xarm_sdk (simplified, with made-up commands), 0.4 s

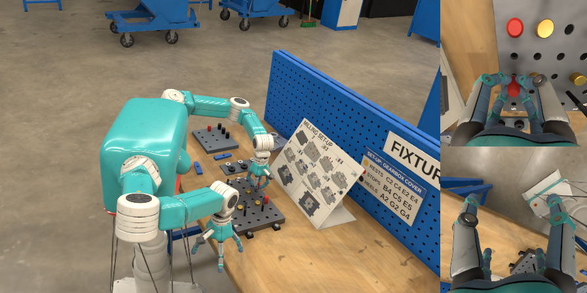R 289 -357 166, -1 0 -100, -17 98 0, 126, tips 0 -73 123, 72 0 123, 0 72 123, -72 0 123. L 435 127 59, 0 0 -100, -29 -96 0, 14, tips 0 13 123, 14 0 120, 0 -14 123, -15 0 121. Base. Camera 287 -1224 1079, -1 85 -53, 100 5 6
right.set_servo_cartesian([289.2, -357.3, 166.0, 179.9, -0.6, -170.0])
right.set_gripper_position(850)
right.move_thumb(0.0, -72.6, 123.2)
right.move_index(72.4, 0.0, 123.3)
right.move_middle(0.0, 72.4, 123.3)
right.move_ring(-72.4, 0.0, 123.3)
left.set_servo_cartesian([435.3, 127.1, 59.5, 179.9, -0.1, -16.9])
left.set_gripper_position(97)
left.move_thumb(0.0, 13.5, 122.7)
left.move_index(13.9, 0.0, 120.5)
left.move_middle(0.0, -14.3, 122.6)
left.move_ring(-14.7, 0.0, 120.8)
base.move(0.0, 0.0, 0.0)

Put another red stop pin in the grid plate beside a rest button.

right.set_servo_cartesian([289.0, -357.3, 166.0, 179.9, -0.5, -170.0])
right.move_thumb(0.0, -72.5, 123.2)
right.move_index(72.3, 0.0, 123.3)
right.move_middle(0.0, 72.3, 123.3)
left.set_servo_cartesian([434.8, 127.3, 45.6, 179.8, -0.2, -16.9])
left.set_gripper_position(0)
left.move_thumb(0.0, 2.5, 116.7)
left.move_index(4.9, 0.0, 116.2)
left.move_middle(0.0, 1.4, 113.7)
left.move_ring(-4.2, 0.0, 115.4)
base.move(-0.1, 0.1, 0.0)
